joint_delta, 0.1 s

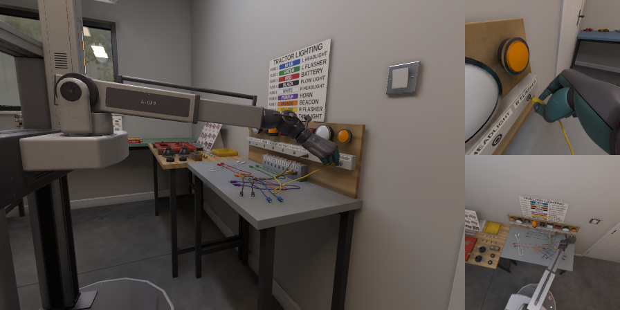R joints 5 83 200 -32 -39 96, 890 -121 910, 60 21 -77, 34 -94 1, 0, tips 18 40 121, 16 62 122, 7 32 70, -8 28 64, -17 31 56. Torso joints 634. Base. Camera 334 -853 1074, 23 96 -17, 97 -23 2

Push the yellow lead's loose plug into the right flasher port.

R498500505499499502500t500511496i502488497m500500500r500500499l501500501 B500500500
